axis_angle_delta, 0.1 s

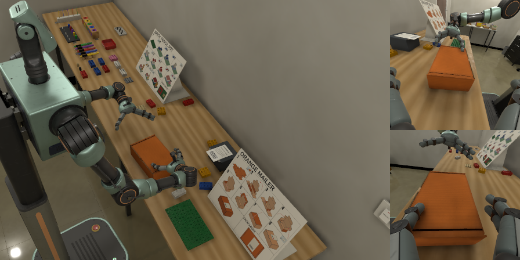R 492 -94 854, 8 91 -40, 99 -3 13, 116, tips 0 -68 145, 12 65 146, -12 65 146. L 474 147 893, -6 -95 -31, -100 3 10, 126, tips 0 102 125, 12 -103 128, -12 -102 129. Base. Camera -148 -1055 2158, 47 55 -69, 80 -60 6

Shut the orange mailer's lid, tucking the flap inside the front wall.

right position: 0.0 0.0 -0.4; rotation: -0.41 -0.91 0.04 0.3; gripper: 11.7; thumb: 0.0 -0.1 0.0; index: 0.0 0.0 0.0; middle: 0.0 0.0 0.0
left position: 0.0 0.0 0.1; rotation: -0.89 0.31 -0.32 0.2; thumb: 0.0 0.0 -0.1; index: 0.0 0.0 0.0; middle: 0.0 -0.1 -0.1
base: 0.0 0.0 0.0
